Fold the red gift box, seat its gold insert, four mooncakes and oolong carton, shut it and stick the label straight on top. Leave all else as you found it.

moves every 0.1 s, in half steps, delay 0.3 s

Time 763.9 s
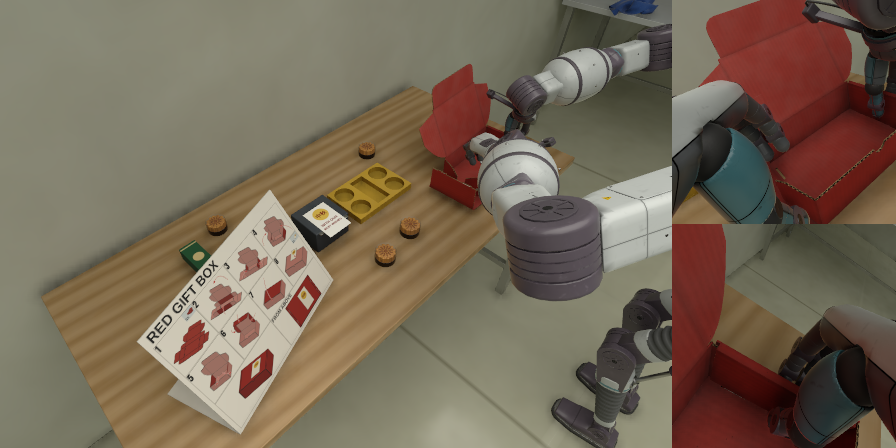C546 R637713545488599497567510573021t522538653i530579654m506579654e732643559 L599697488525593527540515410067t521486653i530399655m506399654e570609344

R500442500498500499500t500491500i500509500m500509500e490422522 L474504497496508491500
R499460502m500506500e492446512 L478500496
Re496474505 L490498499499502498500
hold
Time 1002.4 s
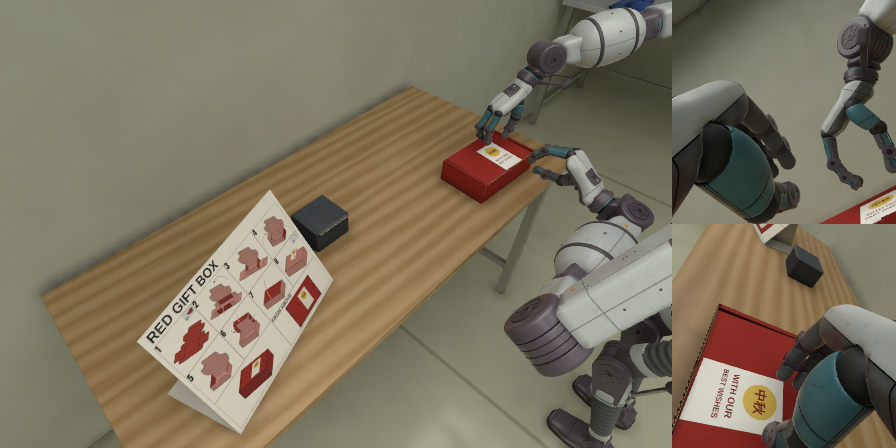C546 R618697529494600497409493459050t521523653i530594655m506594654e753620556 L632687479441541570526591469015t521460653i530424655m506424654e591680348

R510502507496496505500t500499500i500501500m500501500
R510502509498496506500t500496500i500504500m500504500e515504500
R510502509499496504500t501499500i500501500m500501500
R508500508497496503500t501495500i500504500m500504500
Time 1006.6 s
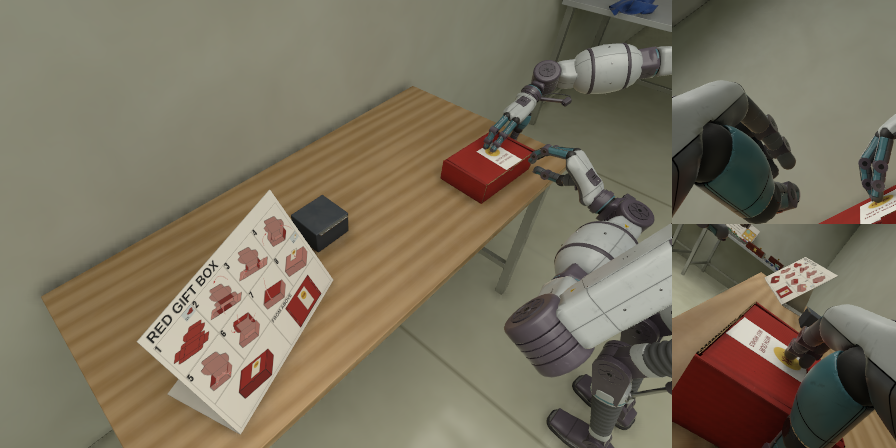C546 R627712537466591476433458438119t521488652i530628654m506629654e767647547 L632687479441541570526591469015t521460653i530424655m506424654e591680348

R494502507i500498500m500497501
Ri500497501m499497501
Ri499495501
Ri499493502
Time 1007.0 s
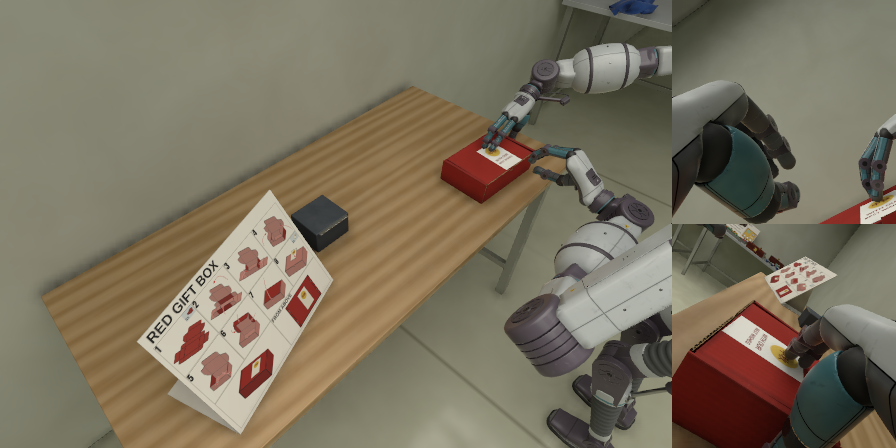C546 R626712538466591476433459438119t521488652i530628654m506629654e766648547 L632687479441541570526591469015t521460653i530424655m506424654e591680348

Ri499493502m499497500
R499502502i500492502m499497500 L499502504t500502500i500498500m500498500
R499498502i500491502 L496504515493500494500t500503500i500497500m500497500
R499494502i500491502 L494506529488500490500i500498500m500498500
R506492502i500491502m500501500e507484506 L494506538485500487500t500504500i500496500m500496500
R512490501 L493508540485500487500t500502500i500498500m500498500
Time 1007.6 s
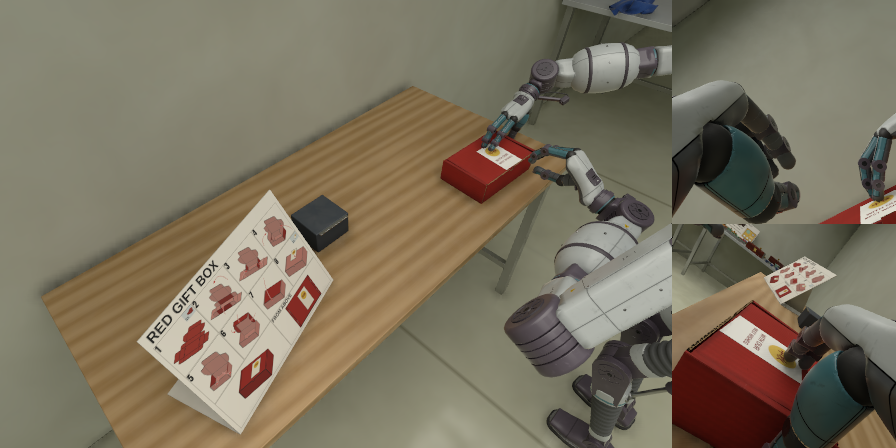C546 R626712538466591476433458438117t521488652i530624655m505627655e766648547 L632687479441541570526591469016t521460653i530424655m506423654e591680348

R522490502m501502500 L494506538485500487500t500505500i500495500m500496500e495500534
R532492503500502500500i500499500 L494508536485500487500t500502500i500498500m500499500e494500536
R545494502i500510498 L492506537485500485500t500505500i500496500m500496500
R553498503i500513498 L494508538485500485500t500501500i500499500m500498500
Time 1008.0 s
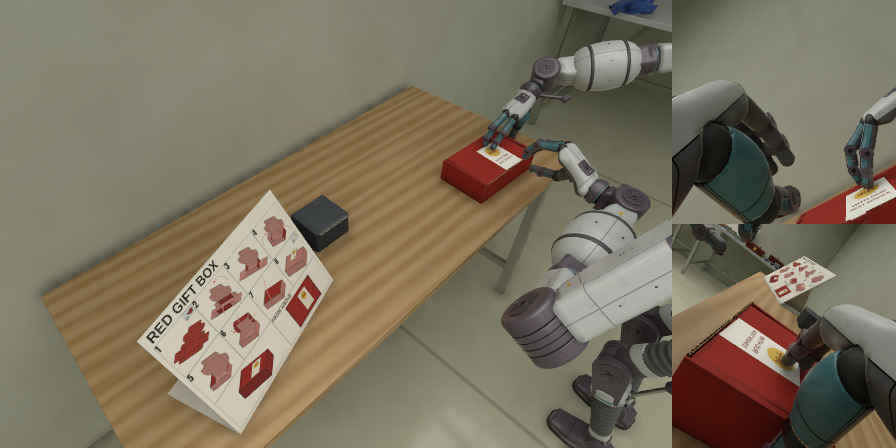C546 R628710539466591477433459438112t521488652i530615657m505627655e768645548 L631689487445553565534585459024t521464653i530419655m506419654e591681355

R555500503 L494508538485500487500t500504500i500496500m500495500
R553502504500502500500i500504499 L494508538485500487500t500501500i500499500m500498500
R543504502 L491508539485502487500t500505500i500496500m500496500e494496538
R535506502 L490510537487502488500t500502500i500498500m500499500e492492537
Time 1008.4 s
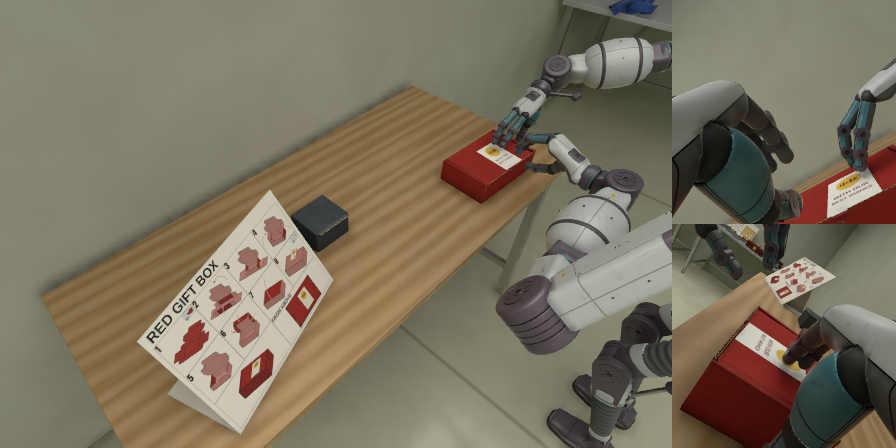C546 R636709539466591477432459439117t521488652i530624655m506628655e776644547 L629691493450563559541578452032t521468653i530416655m506416654e591681360

R521508500 L488510534490500491500t500505500i500495500m500496500
R512508501 L487512530491500493500t501506500i500494500m500494500
R504512499 L487516525495500495500
R502512501 L483516522499500498500
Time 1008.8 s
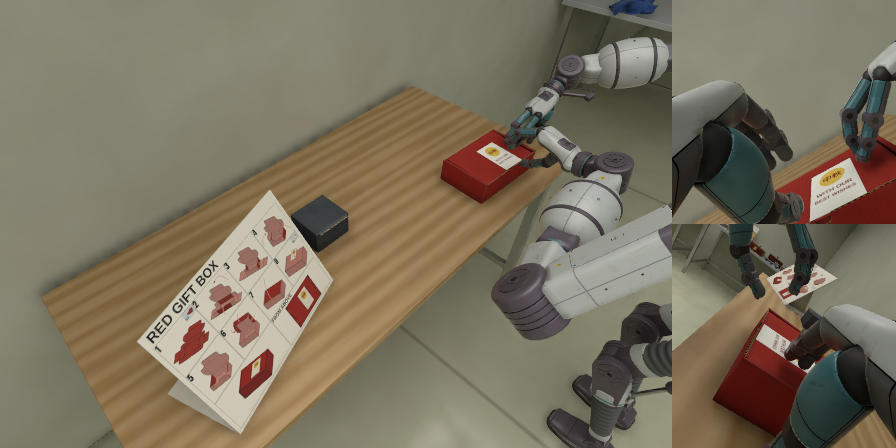C546 R645710540465591478432459440119t521488652i530627654m506628655e784643546 L628694501456573552547568444039t521472653i530412655m505412654e590681368

R500512500 L482518520
R500510500e496498501 L482518518e496494507
R500506500 L490512512
hold
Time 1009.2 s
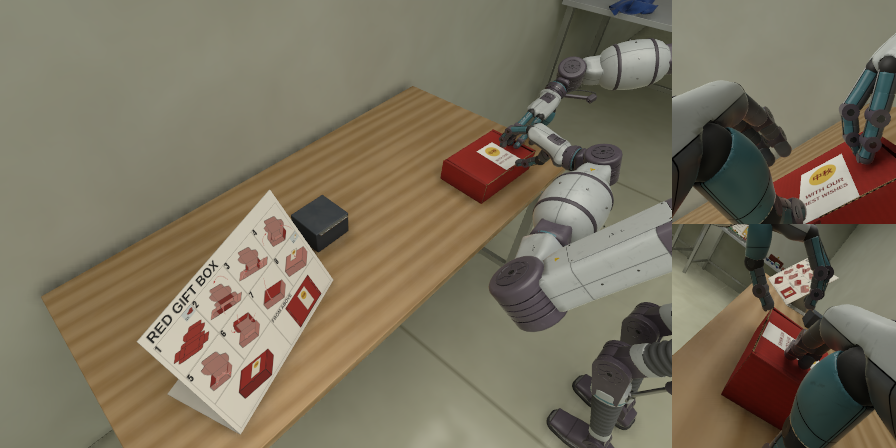C546 R647712540465591478432459440119t521488652i530628654m506628655e785643545 L625697506459577549549564441050t522477653i530407655m505406654e590681372

hold
Rm499499500
hold
Ri500499500
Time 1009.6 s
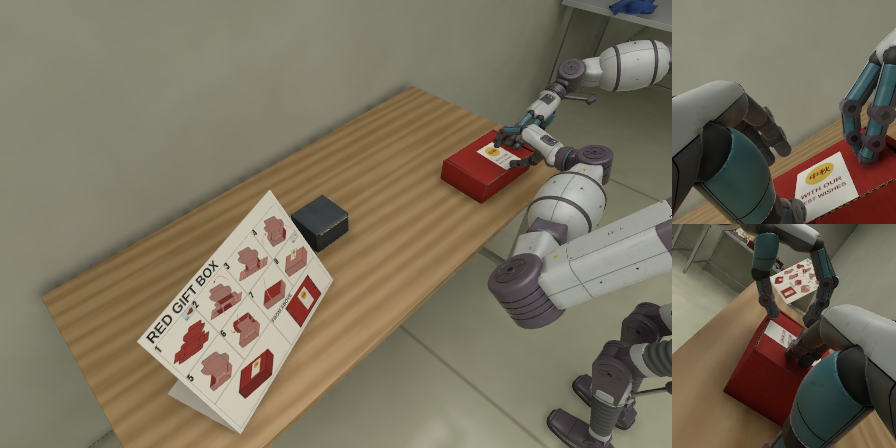C546 R647713540465591477432459440119t521488652i530628654m506629655e785643545 L623699509459576550549565441050t522477653i530406655m505406655e590680373

Rm500498500 L502500501
L502498501
hold
hold
Ri500498501
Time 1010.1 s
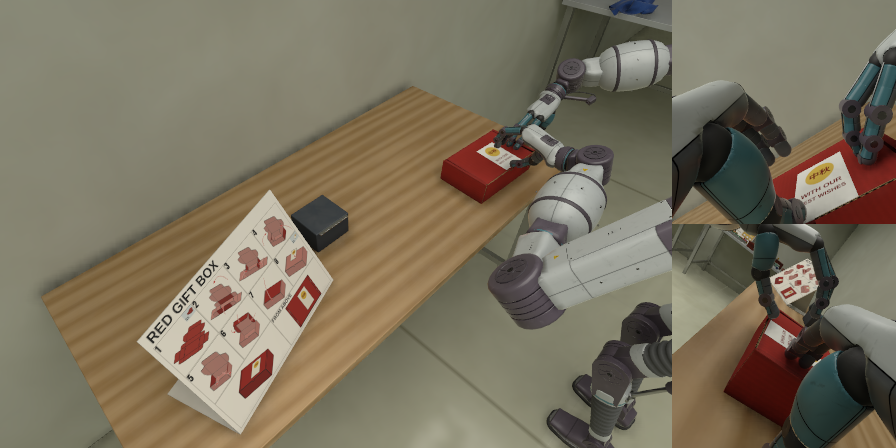C546 R647713540465591477432459440119t521488652i530628654m506629654e785643545 L623699509459576550549565441050t522477653i530406655m505406655e590680373

hold
L500502500
Rm499497501 L500504500
L500508500
L500508500
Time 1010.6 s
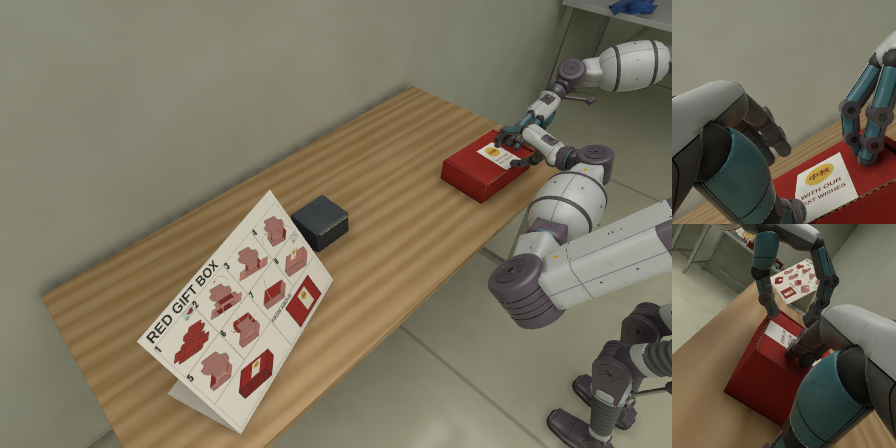C546 R647713540465591477432459440119t521488652i530628654m506629654e785643545 L623699509459576550549565441050t522477653i530406655m505406655e590680373

L500508500
L500506500
L500506500
Ri501499500m500497500
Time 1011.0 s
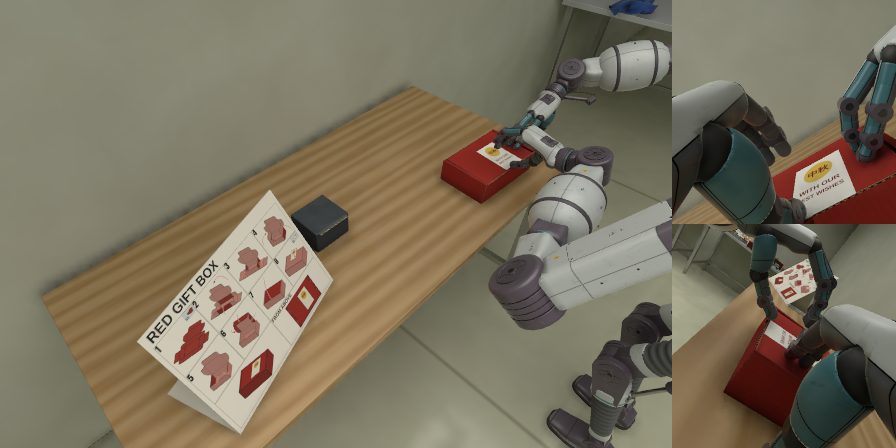C546 R647712540465591477432459440119t521488652i530627654m505628654e785643545 L623700509459576550549565441050t522477653i530406655m505406655e590681372

hold
hold
Lt499501501
R500506500m500499501 L497502503
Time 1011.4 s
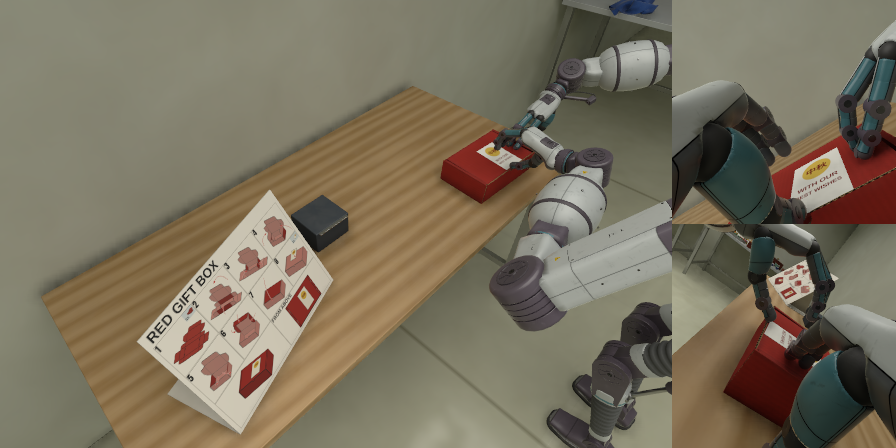C546 R647712540465591477432459440119t521488652i530627654m505628654e785643545 L623701508459576550549565441050t522477653i530406655m505406655e590681372

Ri500502500 L496502505
Ri500502499 L496502505
Ri500502499 L496502505
Rm501499500 L495502505t500502500
L494504507
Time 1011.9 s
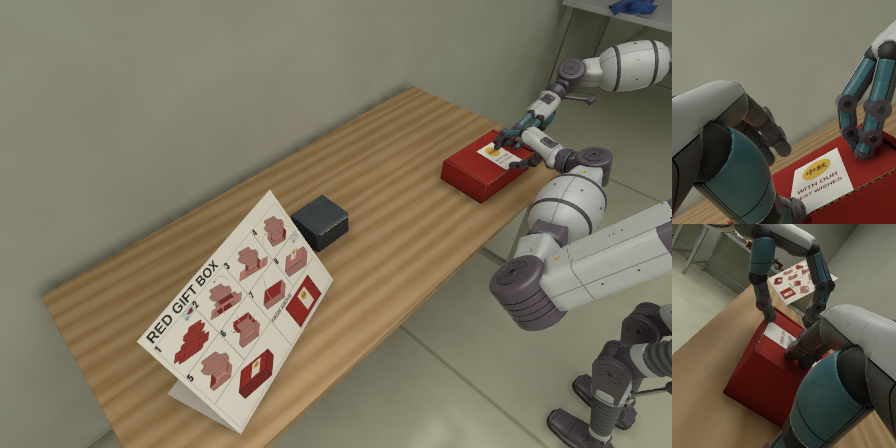C546 R647712540465591477432458440119t521488652i530627654m505627655e785643545 L623701509459577549549564441050t521477653i530406655m505406655e590681372

L494504507
hold
Lt501499500
hold
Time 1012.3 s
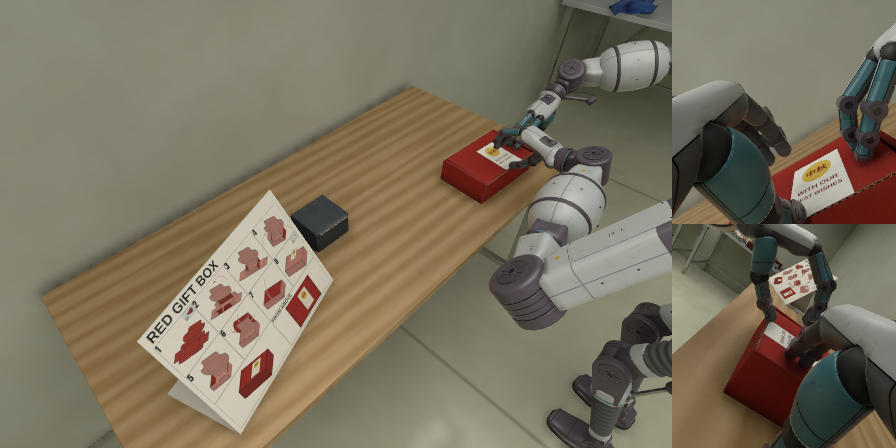C546 R647712540465591477432458440119t521488652i530628654m506628654e785643545 L623700509459577549549564441052t520479653i530406655m505406655e590681372

Lt501498500
Ri499499500 Lt502498500
Lt502497500
L495504503
hold
L497502503t502496500
Ri500499500 L497502503
Ri500497501
Ri500495502 L497502503t501495500
Ri500494502
Ri500493502 Lt501494500
Ri501493502 L497502503t501494499
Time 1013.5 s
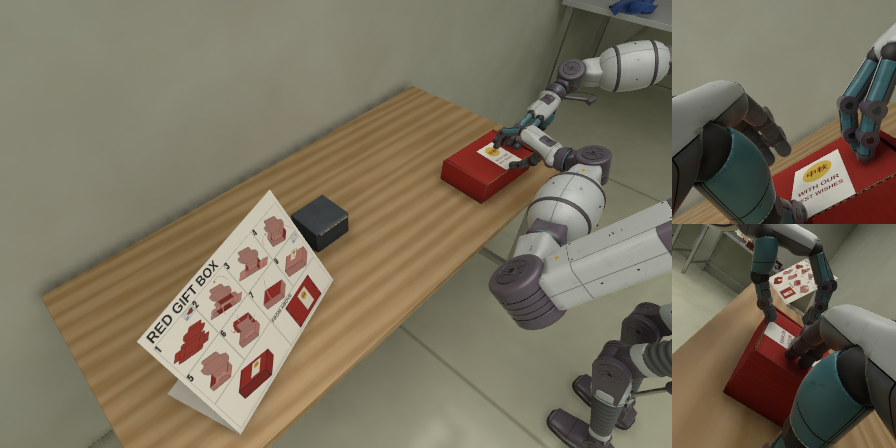C546 R647712540465591477432458440119t521488652i529627654m506628654e785643545 L623700509459577549549564441053t521479654i530406655m505406655e590681373

Ri501493502 Lt501494499
Lt501494499
Ri500493501m500500501
Rm500501500 L497500503t501493499
L497498503t501494499
Ri501492502 L499498502t500502500
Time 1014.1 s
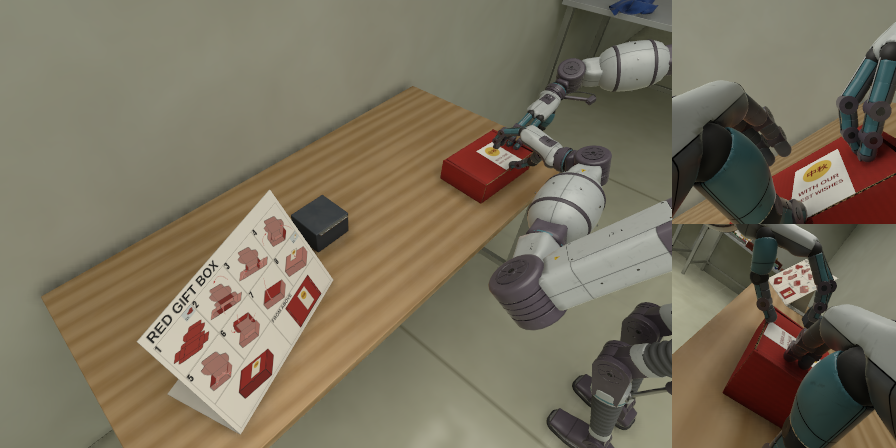C546 R646712540465591477432458440117t521488652i530624655m506627655e785643545 L623700509459577549549564441052t521479653i530406655m505406655e590681372

Ri501491502 L500496500t499504501
Ri500490503m499500500 Lt499504501
Ri500489503 L499498502
Ri500488503
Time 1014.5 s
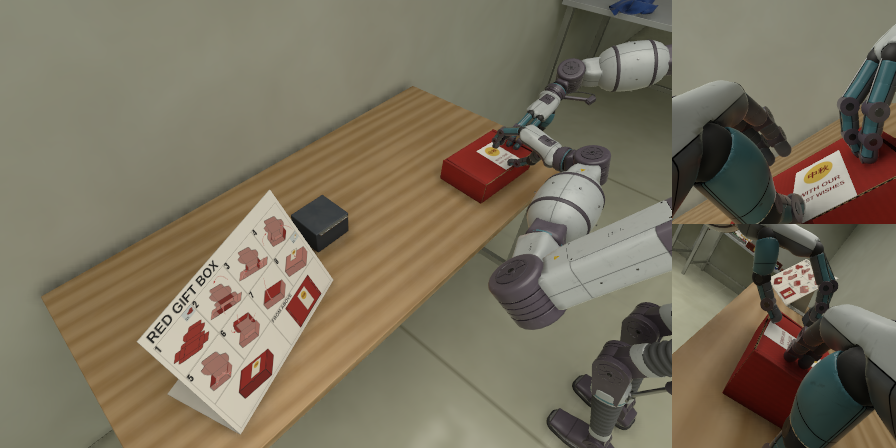C546 R646712540465591477432458440117t521488652i530624655m506628655e785643545 L622700510459576550549564441046t522473653i530406655m505406655e590681373

Ri500489502
Ri500490502 L500500500
Ri500492501
L500498500
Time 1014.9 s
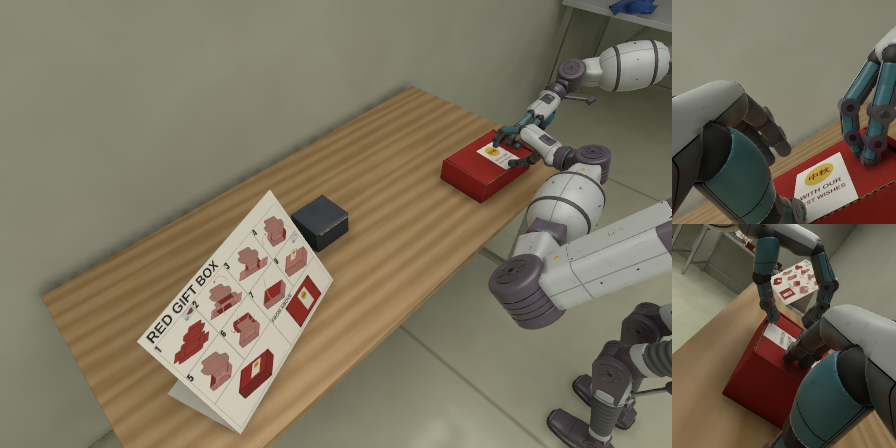C546 R646712540464591477432458440116t521488652i530622656m505628655e785643545 L622699510459576550549565442050t522477653i530406655m505406655e590681373

R502502501 L500488500
R502496501 L499478498e490490506
R502492501 L497468487
R502492501i501493502 L494466471
R500490500 L487462449
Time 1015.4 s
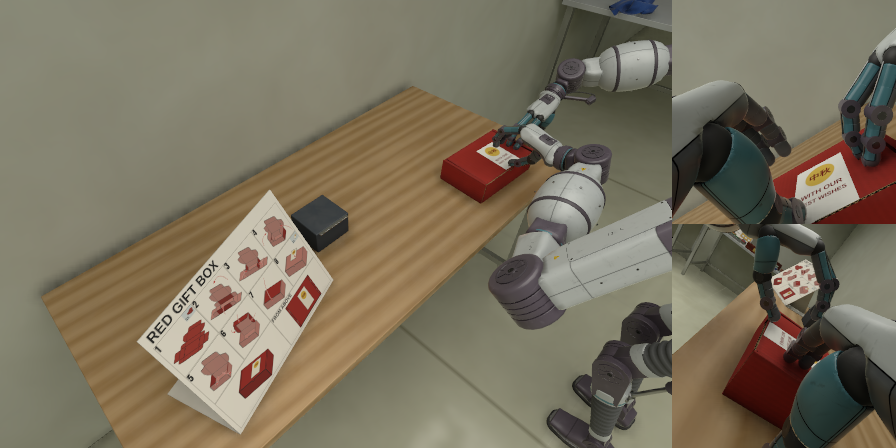C546 R646712540465591477432458440116t521488652i529622655m505628655e785643545 L622698510459576550549565441050t522477653i530406655m505406655e590681373

R499488496 L480462432498498499500e473466440
R493490488i500499500 L468464422497496497500e469458433
R489492478i499510498 L457468423493492494500e469456433
R486498467i499513497 L442476427490486491500e472456436
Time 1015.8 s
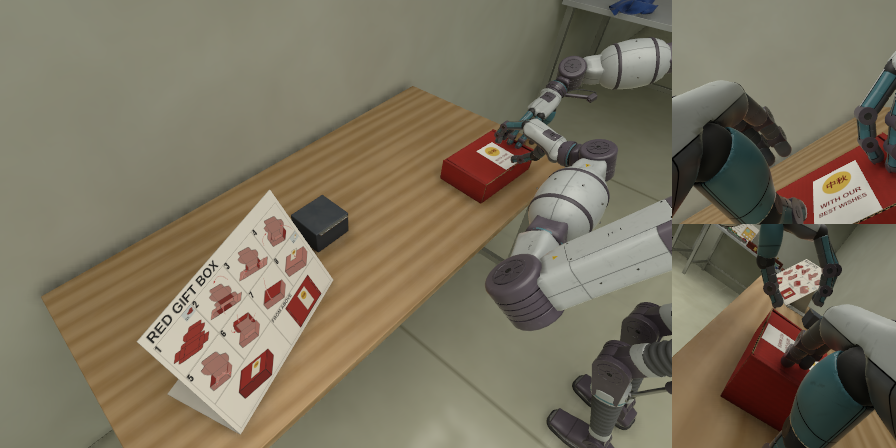C546 R647710540465591477432459440112t521488652i530614657m505628655e786642546 L621691502459576550549564441050t522477653i530406655m505406655e585676365

R482496462i500511497 L429476434489482489500e472452444
R479498457 L422482438485480485500e472448451
R480504453 L419484442484478483500e473448455
R478500454 L416480443484478483500e477444456
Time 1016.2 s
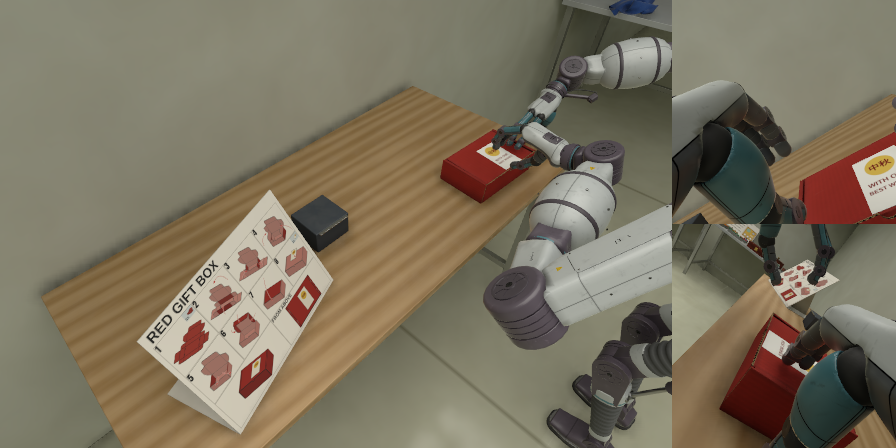C546 R645709536466591478432459439116t521488653i530623656m505628655e785642546 L613685488459580545554560442050t522477653i530406655m505406654e581668355

R481502457 L422484445485478485500e480448459
R487510471 L450490463490486491500
R497520489
R502524501
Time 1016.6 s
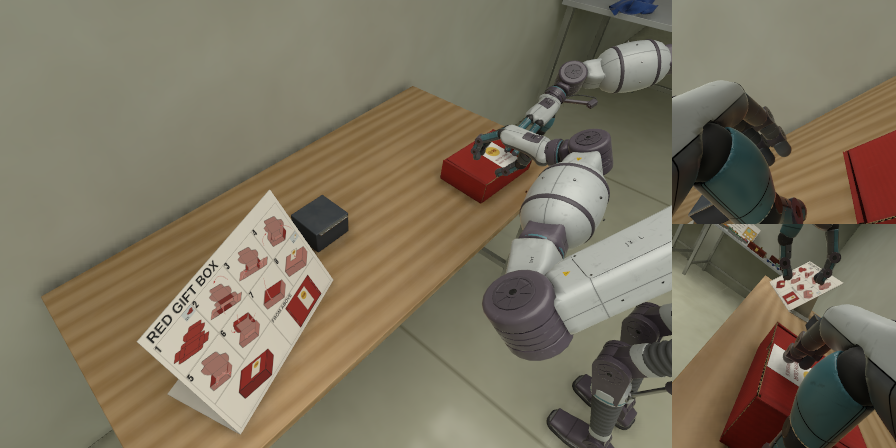C546 R640709526466591478431460439117t521488652i530623656m505628655e783642546 L596682475464588530569547445050t522477653i530406655m505406655e575657345

R501520502
R500518500
R501520498i500504499
R499520498i500504499m501500500
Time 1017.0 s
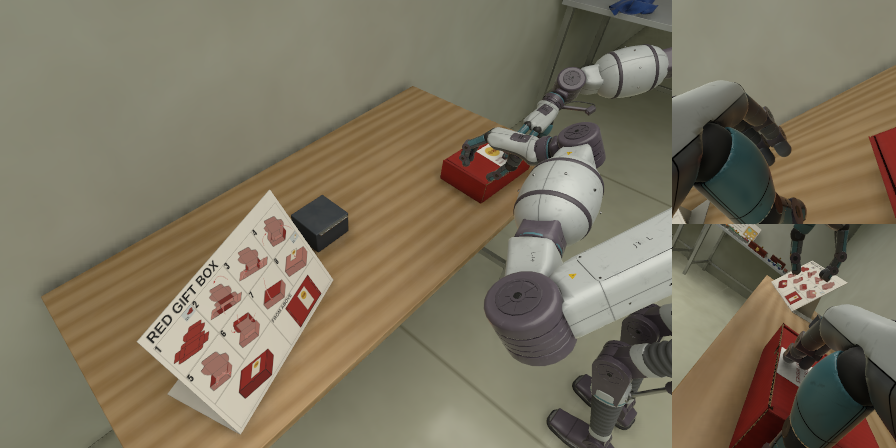C546 R639712523466591478431459440117t521488652i530623656m505628655e781644546 L590680470466591525574542448050t522477653i530406655m505406655e573653341

Ri500503499m501499500
hold
R499510498i500499500m501496501
R499500498m501495501
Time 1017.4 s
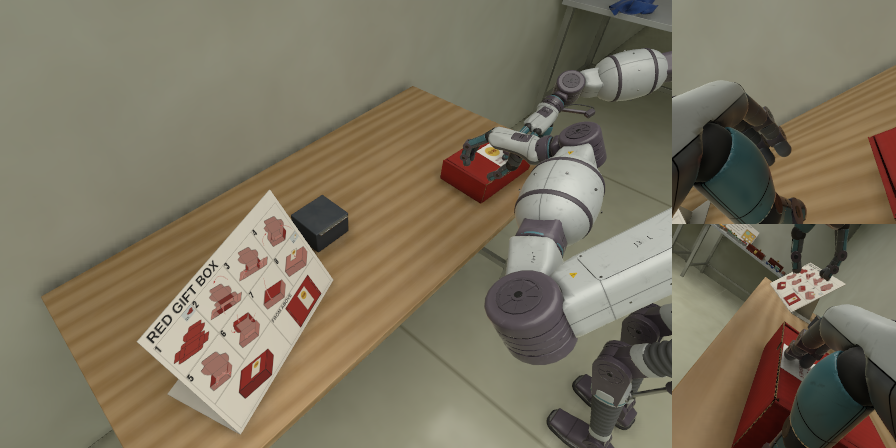C546 R639713523464590477432457440119t521488652i530629654m505630654e782646545 L590680470465591524574542448050t522477653i530406655m505406655e574653341

R499488498i500498501m501495502e494476513
R498480499i500498501m501495502
R497474503
R487482515m499501499
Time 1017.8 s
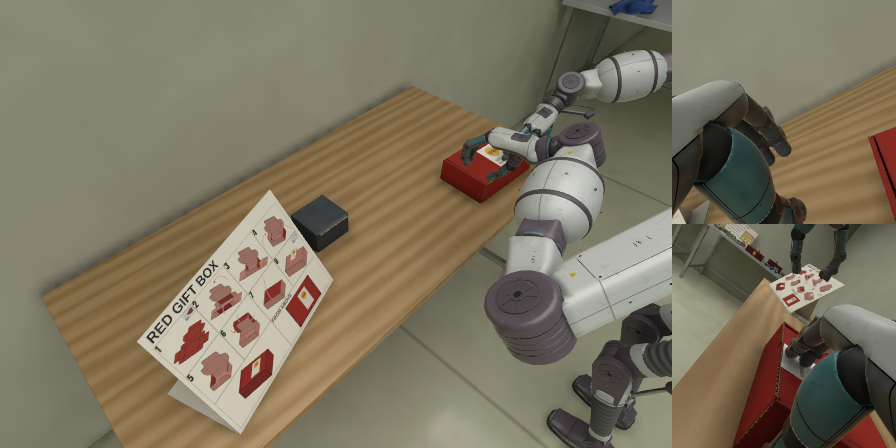C546 R639713523464590477432457440119t521488652i530629653m506629654e781646545 L590680470465591524574542448050t522477653i530406655m505406655e574653341

R477496531m499502499
R472506534
R476510526m500501500
R485514517
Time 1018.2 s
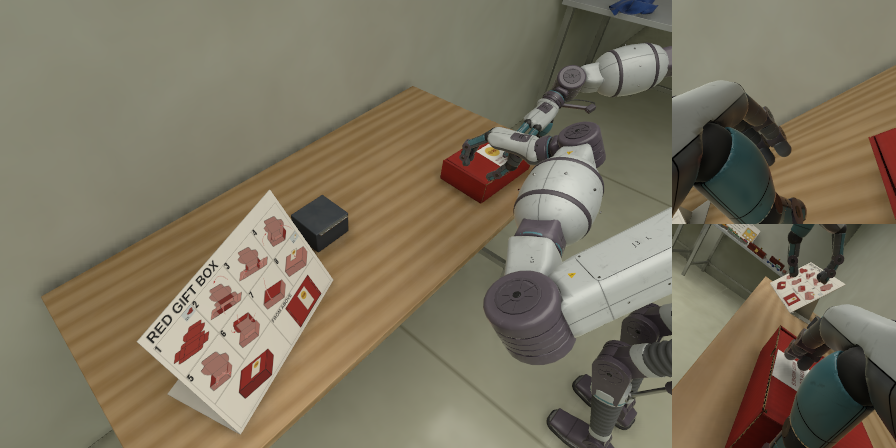C546 R637709525465591478432459440118t521488652i530628654m506626655e779644547 L590680470465591524574542448050t522477653i530406655m505406655e573653341

R496518505
R502520501e496502499
R502520501
R500518500
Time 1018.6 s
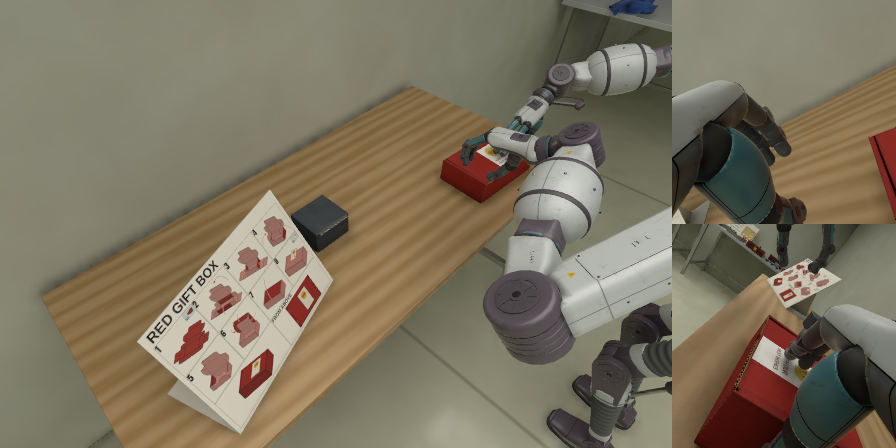C546 R633711529466591477432459439119t521488652i530628654m506628655e775646547 L590680471465591524574542448050t522477653i530406655m505406655e573653341

hold
R499514498i500497501m500496501
hold
Rm500495501
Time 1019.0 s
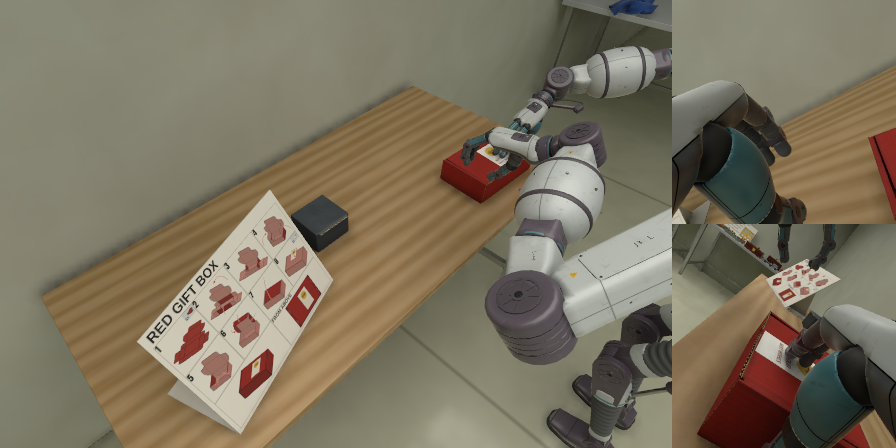C546 R633713530464590477432458440119t521488652i530630654m506631654e775647546 L590680470465591524574542448050t522477653i530406655m505406655e574653341

Ri500496501m500495502
Rm500494502
hold
hold
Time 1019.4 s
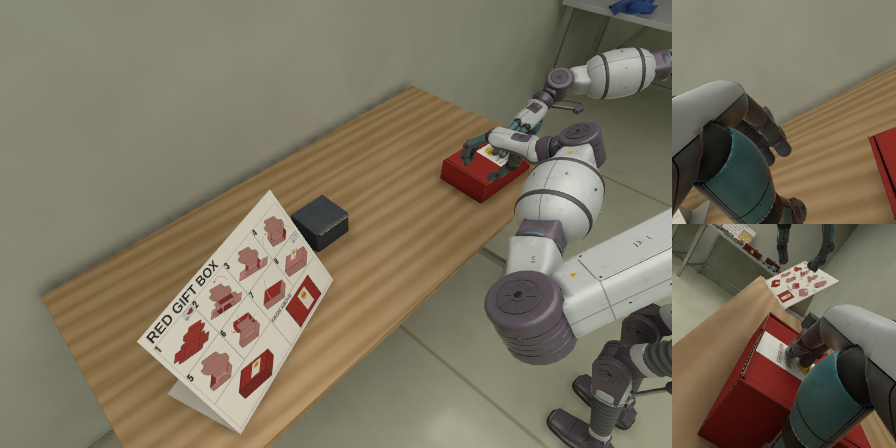C546 R633713530463590476433457440119t521488652i530629654m506630654e775647546 L590680470465591524574542448050t522477653i530406655m505406655e574653341

Ri500496502m500494502
L498502501
Rm500493502 L497502503
hold
Rm500493501
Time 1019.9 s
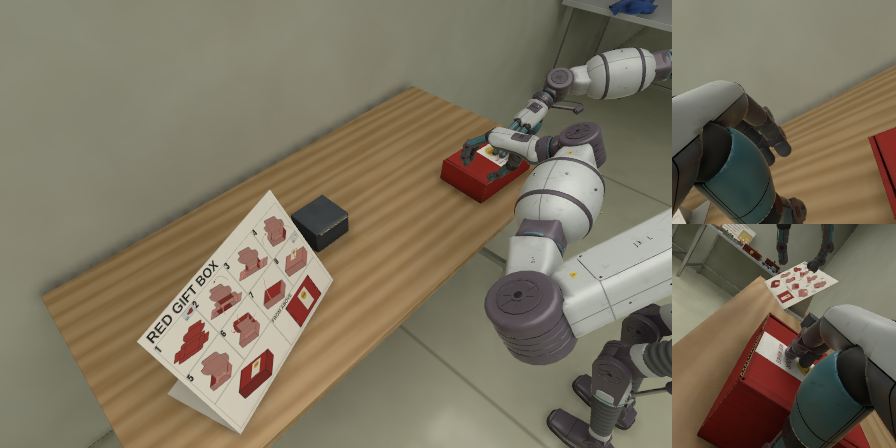C546 R633713530463590476433456440119t521488652i530628654m506630654e775647546 L590680470465591524574542448050t522477653i530406655m505406655e574653341

hold
Rm500493501
R500510500
R500498500
R500488500
R502480501i501499500
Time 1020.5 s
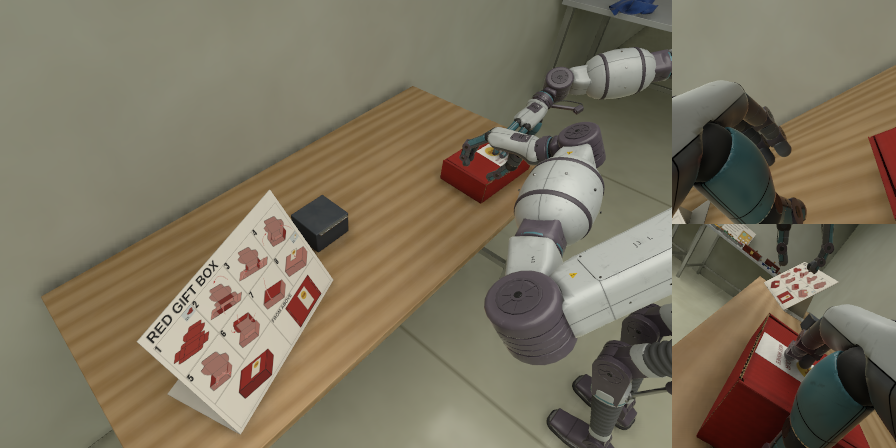C546 R633713529463590476433456440119t521488652i530627654m506629654e775647546 L590680471465591524574542448050t522477653i530406655m505406655e574653341

R495482509m500498500
R481490524i500504499m500504499
R472500534i500507498m500505499
R470506533e465502505 L498502499
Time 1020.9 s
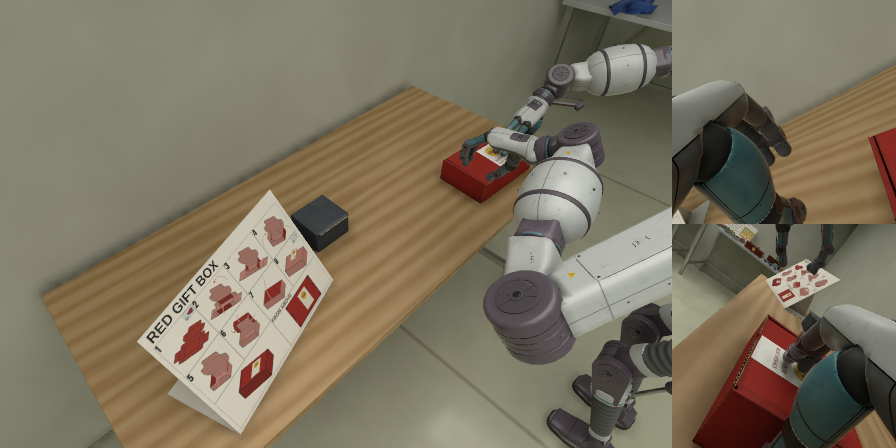C546 R633710530465591477432459440113t521488652i530622656m506622656e775645547 L590681471465591524574542448050t522477653i530406655m505406655e574653341

R479512523m500502500
R490516512
R498520501
R502522501
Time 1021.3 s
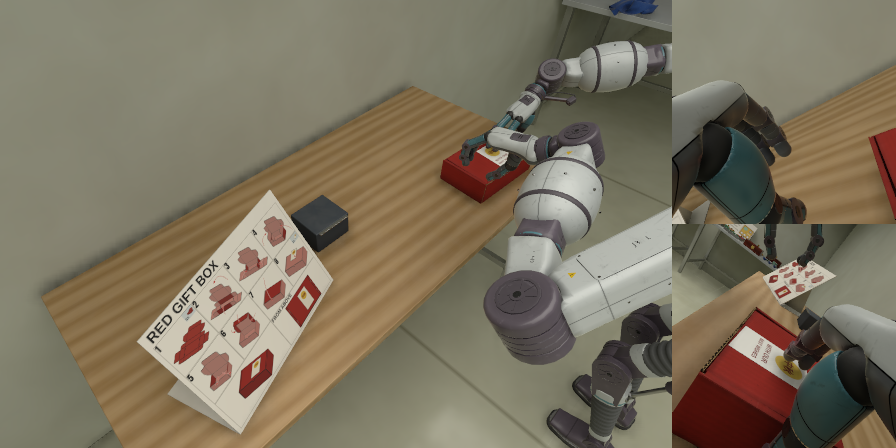C546 R628710536465591477432459439118t521488652i530626655m506627655e770646547 L590681471465591524574542448050t522477653i530406655m505406655e573653341

R502520501
hold
R499516498
Rm501496501
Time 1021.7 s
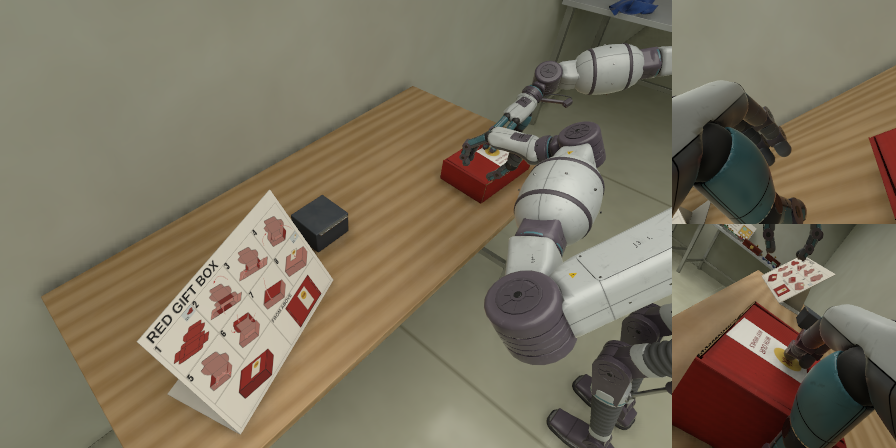C546 R627712537464591477432458440119t521488652i530628654m505630654e768647547 L590680470465591525574542448050t522477653i530406655m505406655e573653341

hold
hold
R499504498i499498500m500495501
R499494498
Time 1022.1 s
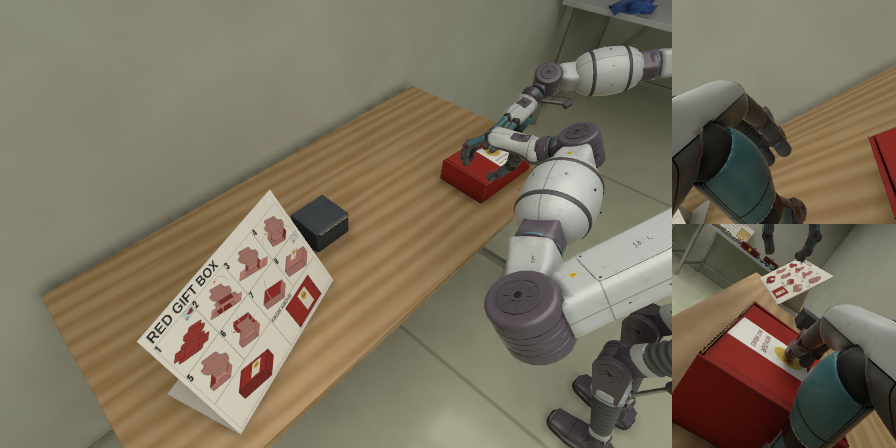C546 R627713537463590476433457440119t521488652i530629654m506630654e768649546 L590680470465591524574542448050t522477653i530406655m505406655e573653341

R498484499m501495501
R500472500504502495500e503468513
R502442501505510489500m500501500e510440524
R504412499507518481500i501506498m499502499e519412530
R516402502508524477500m499503499e527398530
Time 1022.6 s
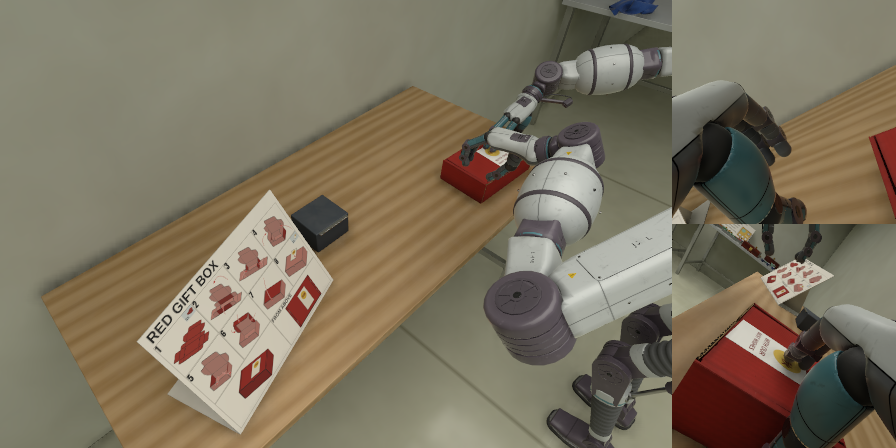C546 R627711536465591477432458440116t521488652i529624655m506626655e768647547 L590681470465591524574542448050t522477653i530406655m505406655e573653341

R531410507508526477500e537400525
R554424513508524477500m500501500e552408515
R570432518508524479500e560416507
R579436522508524479500
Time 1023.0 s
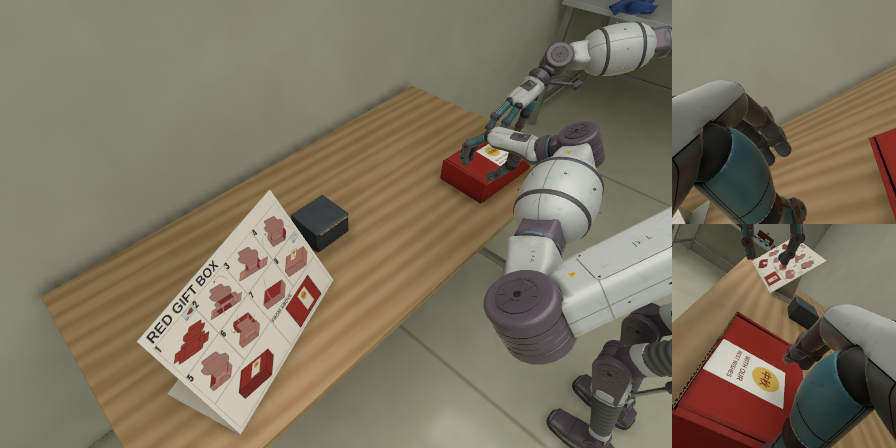C546 R629696537473595485422469446116t521488652i530623656m506627654e772632552 L590680471465591525574542448050t522477653i530406655m505406655e573653341

R578446520506522479500
R548464514504514487500
R517486505
hold
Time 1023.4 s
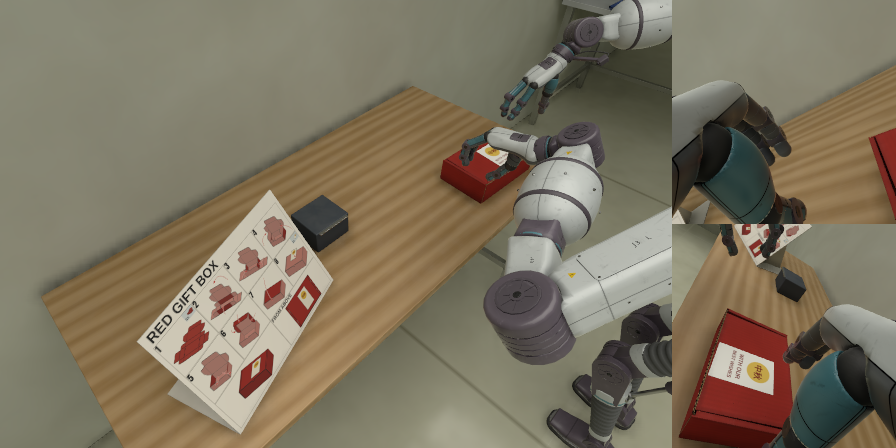C546 R645681541487599496408487462117t521488652i530623656m506628654e787611553 L590681471466591524574542448050t522477653i530406655m505406655e573653341

hold
R499502502
hold
hold
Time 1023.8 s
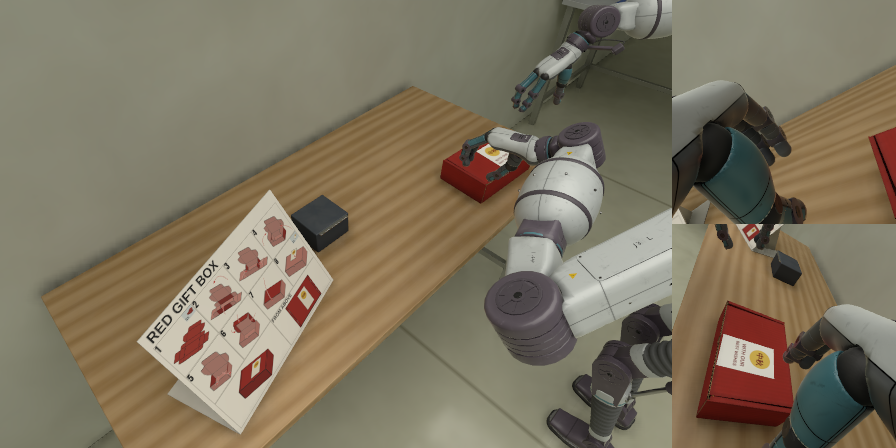C546 R649678543491600497406491466117t521488652i530623656m506628654e789610553 L590681471465591524574542448050t522477653i530406655m505406655e573653341

hold
hold
hold
hold
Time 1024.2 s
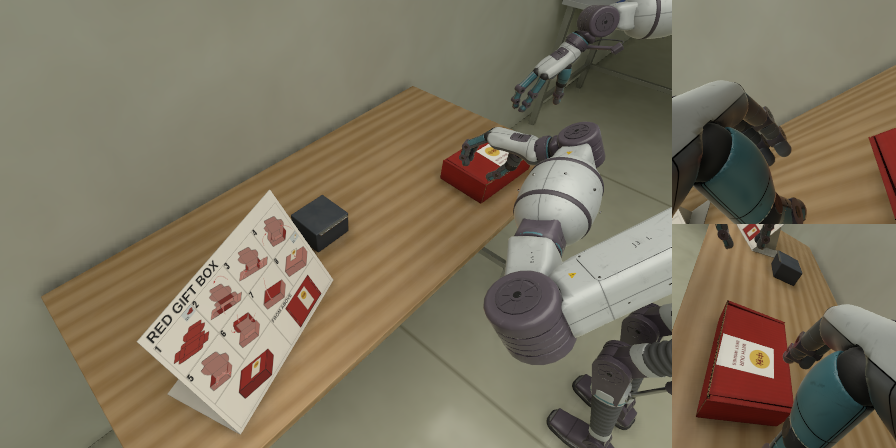C546 R649678543491600497407491466117t521488652i530623656m506628654e789610553 L590680471465591524574542448050t522477653i530406655m505406655e573653341

hold
hold
hold
hold
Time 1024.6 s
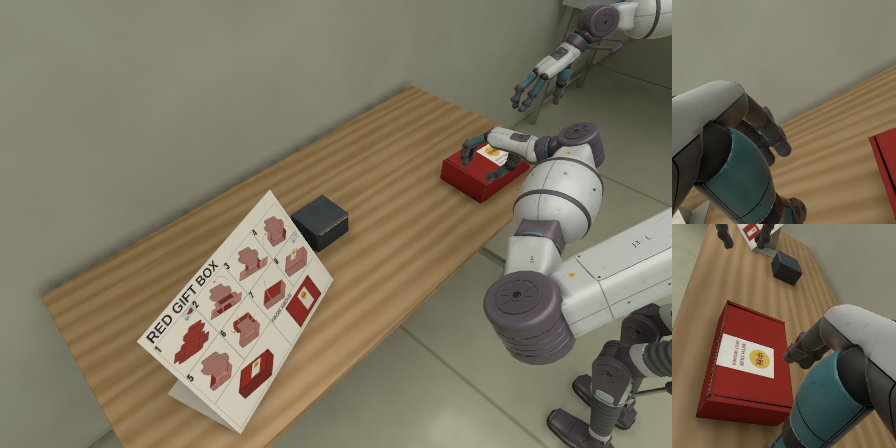C546 R649678543491600497407491466117t521488652i530623656m506628654e789610553 L590681471465591524574542448050t522477653i530406655m505406655e573653341

hold
hold
hold
hold
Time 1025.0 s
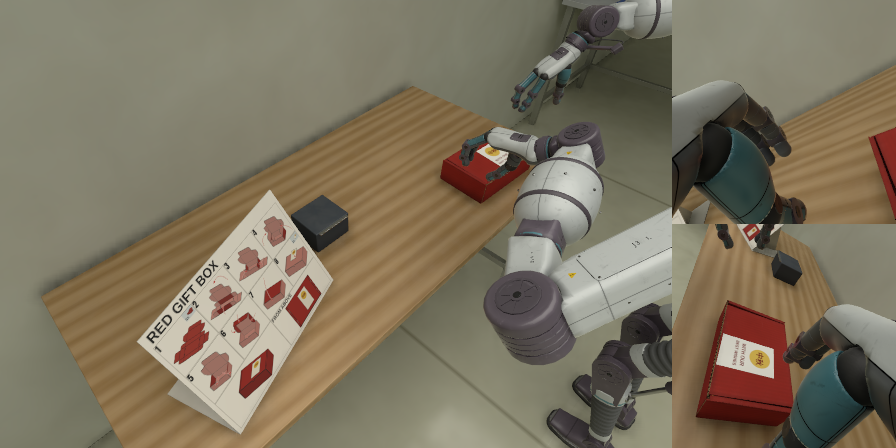C546 R649678543491600497407491466117t521488652i530623656m506628654e789610553 L590681471465591524574542448050t522477653i530406655m505406655e573653341

hold
hold
hold
hold
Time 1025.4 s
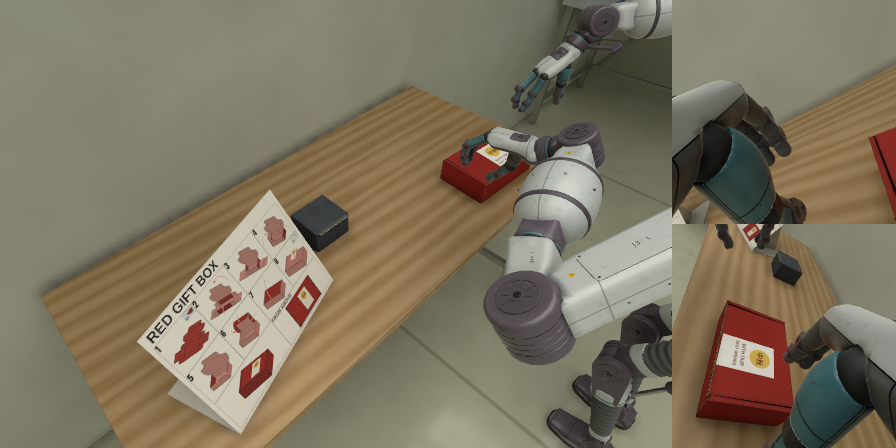C546 R649678543491600497407491466117t521488652i530623656m506628654e789610553 L590681471465591524574542448050t522477653i530406655m505406655e573653341

done
